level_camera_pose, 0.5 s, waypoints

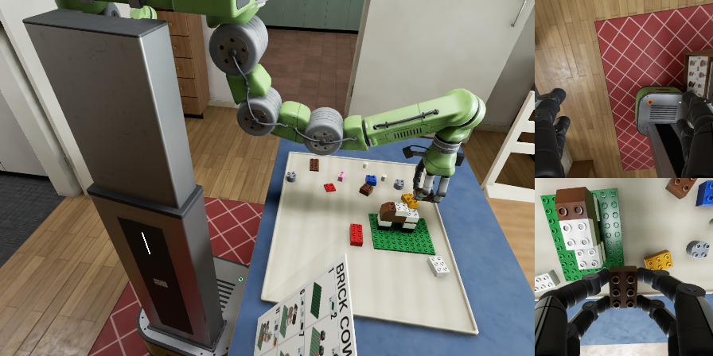R 438 603 654, 1 100 0, 18 0 98, 25, tips 18 -20 146, 18 20 146, -18 19 146, -18 -21 146. L -459 583 1316, 0 100 0, 95 0 -32, 126, tips 18 74 147, 18 -74 147, -18 -74 147, -18 74 147. Base. Camera 1580, 1 65 76, 100 -1 0
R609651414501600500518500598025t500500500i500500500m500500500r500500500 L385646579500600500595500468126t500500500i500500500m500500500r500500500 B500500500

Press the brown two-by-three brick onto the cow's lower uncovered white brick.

R603654402500600500512500599010t500531484i500457473m500455471r500545473
